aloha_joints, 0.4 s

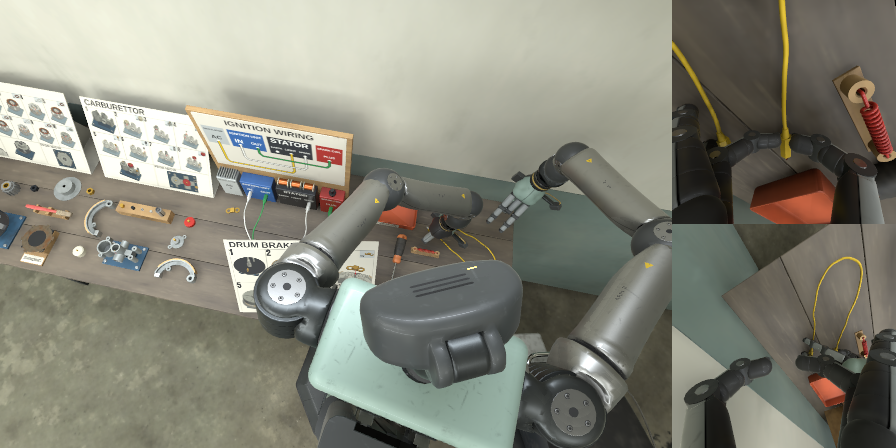R joints 101 26 -127 70 -55 26 -26, 646 -218 164, -1 16 -99, -96 27 5, 24, tips 0 -22 129, 23 100 131, 0 20 131, -23 102 129. L joints 76 -10 -118 58 -64 -7 130, 539 -47 2, 12 9 -99, -85 52 -6, 6, tips 0 14 127, 23 -95 136, 0 -10 129, -23 -85 141. Torso joints 847. Base. Camera -12 109 1208, 36 13 -93, 35 -94 0
[1.328, -0.172, -2.063, 1.006, -1.114, -0.124, 2.276, 0.05, 0.000, 0.014, 0.127, 0.023, -0.095, 0.136, 0.000, -0.010, 0.129, -0.023, -0.085, 0.141, 1.755, 0.457, -2.221, 1.218, -0.960, 0.456, -0.458, 0.19, 0.000, -0.022, 0.129, 0.023, 0.100, 0.131, 0.000, 0.020, 0.131, -0.023, 0.102, 0.129, 0.847, 0.000, 0.000, 0.000]

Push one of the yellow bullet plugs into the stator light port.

[1.427, -0.103, -1.976, 1.175, -1.227, -0.122, 2.339, 0.00, 0.000, 0.009, 0.125, 0.023, -0.083, 0.143, 0.000, 0.000, 0.124, -0.023, -0.079, 0.145, 1.756, 0.458, -2.221, 1.220, -0.960, 0.455, -0.457, 0.19, 0.000, -0.022, 0.128, 0.023, 0.103, 0.128, 0.000, 0.020, 0.131, -0.023, 0.102, 0.129, 0.847, 0.000, 0.000, 0.000]
